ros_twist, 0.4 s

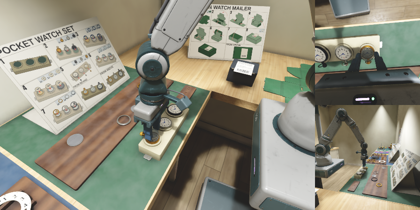R 455 142 70, 0 1 -100, 7 100 1, 36. Base. Camera 300 467 468, 31 -71 -64, -91 -41 2

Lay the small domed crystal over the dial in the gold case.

twist: {linear: {x: 0.000, y: 0.001, z: -0.029}, angular: {x: -0.02, y: 0.00, z: 0.00}}
gripper: {position: 0.033}
cmd_vel: {linear: {x: 0.000, y: 0.000}, angular: {z: 0.000}}
